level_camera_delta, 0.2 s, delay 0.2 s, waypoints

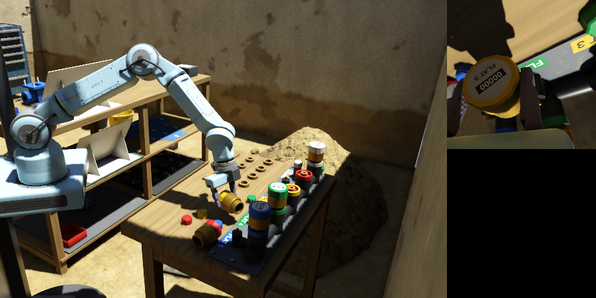R 46 611 1003, 23 96 -18, 76 -6 65, 56. Base. Camera 674, 1 41 91, 100 -3 0

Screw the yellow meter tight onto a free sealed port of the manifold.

R504480500520564478490 B500500500
